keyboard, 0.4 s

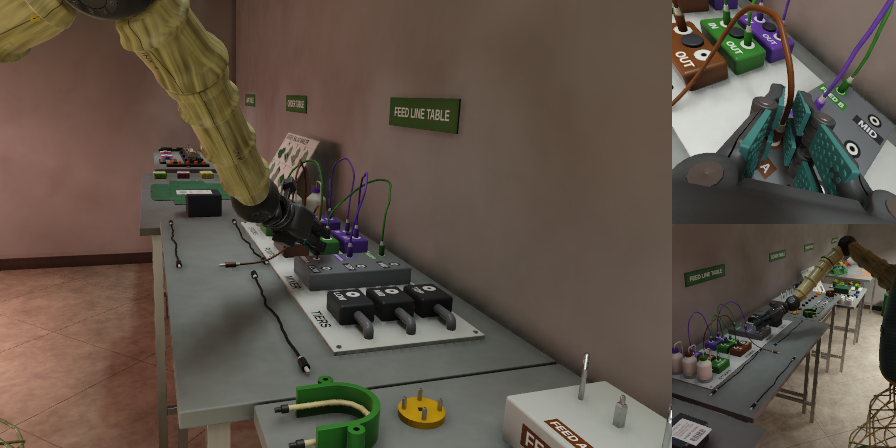R -28 286 1135, 46 48 74, 85 0 -53, 11. Camera 378, 1 22 98, 100 -4 0

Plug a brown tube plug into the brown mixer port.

> a1 f8 x9
